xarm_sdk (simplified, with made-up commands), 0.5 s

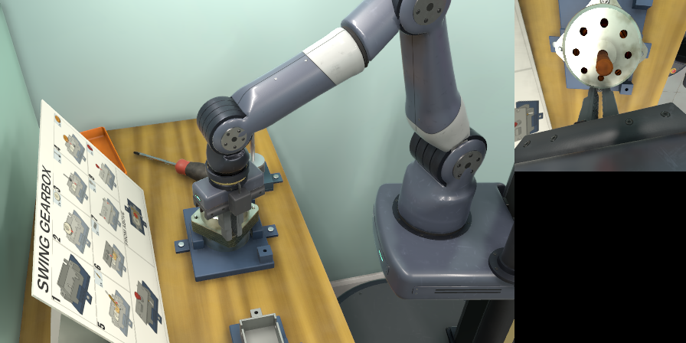R 474 183 84, 0 -1 -100, -83 -55 1, 10. Base. Camera 417 885 791, 1 -77 -63, -100 0 -1
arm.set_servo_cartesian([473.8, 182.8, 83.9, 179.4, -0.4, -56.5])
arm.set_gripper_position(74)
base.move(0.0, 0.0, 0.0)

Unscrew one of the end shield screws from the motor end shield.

arm.set_servo_cartesian([477.3, 183.6, 83.9, 179.9, -0.5, -91.3])
arm.set_gripper_position(190)
base.move(-0.1, 0.1, 0.0)
